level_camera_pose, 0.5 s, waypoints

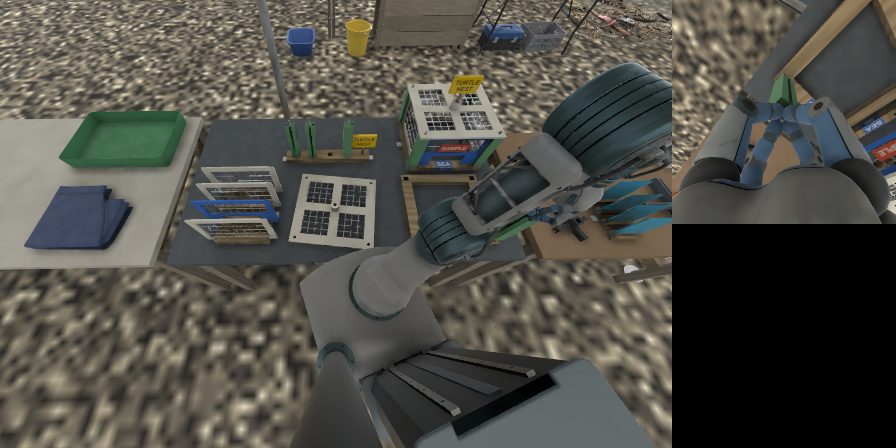R 581 568 317, 0 100 0, 1 0 100, 3, tips 0 -14 156, 10 0 154, 0 8 156, -11 0 156. Base. Camera 1533, 0 90 44, 100 0 0
R645642329500600500501500600003t500500500i500500500m500500500r500500500 B500500500

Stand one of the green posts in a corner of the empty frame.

R645645330500600498503502600000t500526482i469496476m499468474r536496471
